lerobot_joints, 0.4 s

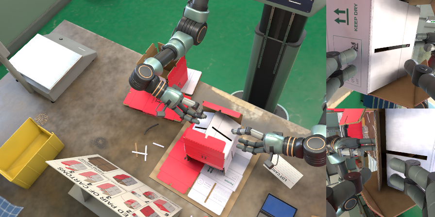R joints 24 3 83 66 -103 102, 521 -53 262, -8 87 -48, 4 -48 -88, 22, tips 0 -21 145, 12 19 147, -12 19 147. L joints 9 11 88 80 -84 99, 504 90 213, 15 -93 -35, 5 -34 94, 60, tips 0 39 145, 12 -38 146, -12 -38 146. Torso joints 893. Base. Camera 943 203 1151, -37 -36 -85, -55 83 -12
{"right_j1.pos": 23.8, "right_j2.pos": 2.9, "right_j3.pos": 83.2, "right_j4.pos": 66.3, "right_j5.pos": -102.6, "right_j6.pos": 102.3, "right_grip.pos": 18, "right_thumb_x.pos": 0.0, "right_thumb_y.pos": -20.5, "right_thumb_z.pos": 145.3, "right_index_x.pos": 11.5, "right_index_y.pos": 19.0, "right_index_z.pos": 146.7, "right_middle_x.pos": -11.5, "right_middle_y.pos": 19.0, "right_middle_z.pos": 146.8, "left_j1.pos": 9.1, "left_j2.pos": 11.0, "left_j3.pos": 87.8, "left_j4.pos": 79.7, "left_j5.pos": -84.1, "left_j6.pos": 99.3, "left_grip.pos": 48, "left_thumb_x.pos": 0.0, "left_thumb_y.pos": 39.2, "left_thumb_z.pos": 145.3, "left_index_x.pos": 11.5, "left_index_y.pos": -38.2, "left_index_z.pos": 146.2, "left_middle_x.pos": -11.5, "left_middle_y.pos": -38.0, "left_middle_z.pos": 146.4, "t1.pos": 893.5, "forward.pos": 0.0, "left.pos": 0.0, "turn_left.pos": 0.0}

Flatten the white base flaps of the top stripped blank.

{"right_j1.pos": 23.3, "right_j2.pos": 1.8, "right_j3.pos": 84.5, "right_j4.pos": 64.8, "right_j5.pos": -103.0, "right_j6.pos": 103.1, "right_grip.pos": 18, "right_thumb_x.pos": 0.0, "right_thumb_y.pos": -20.9, "right_thumb_z.pos": 145.3, "right_index_x.pos": 11.5, "right_index_y.pos": 19.3, "right_index_z.pos": 146.8, "right_middle_x.pos": -11.5, "right_middle_y.pos": 19.4, "right_middle_z.pos": 146.9, "left_j1.pos": 9.1, "left_j2.pos": 10.9, "left_j3.pos": 87.8, "left_j4.pos": 79.7, "left_j5.pos": -84.1, "left_j6.pos": 99.3, "left_grip.pos": 48, "left_thumb_x.pos": 0.0, "left_thumb_y.pos": 38.8, "left_thumb_z.pos": 145.2, "left_index_x.pos": 11.5, "left_index_y.pos": -38.2, "left_index_z.pos": 146.5, "left_middle_x.pos": -11.5, "left_middle_y.pos": -38.3, "left_middle_z.pos": 146.3, "t1.pos": 893.5, "forward.pos": 0.0, "left.pos": 0.0, "turn_left.pos": 0.0}
